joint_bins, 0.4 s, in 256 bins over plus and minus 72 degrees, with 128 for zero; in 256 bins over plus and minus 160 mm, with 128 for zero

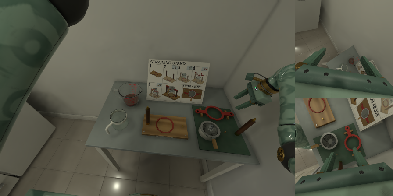R joints 47 29 3 66 89 -133 141, 556 -410 235, 18 30 -94, 98 -18 13, 55. L joints 122 -23 64 138 50 125 -108, 310 455 572, 68 28 -67, 64 -67 37, 110. Torso joints 407. Base. Head 6 47. Camera 123 8 684, 68 7 -73, 10 -100 0

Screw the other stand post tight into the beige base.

126 138 122 126 117 122 108 128 128 128 128 128 128 128 128 255 128 128 128 128 128 128
